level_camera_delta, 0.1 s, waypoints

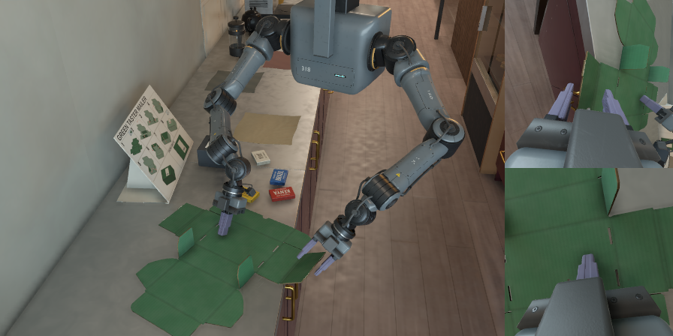R -136 1043 1225, -27 88 -38, -82 0 58, 0. L 124 1016 1044, -65 75 -12, -70 -53 49, 56. Base. Camera 1063, -2 55 84, 100 4 0

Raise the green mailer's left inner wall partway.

R501511501500500500501 L488484508500500500460 B500500500
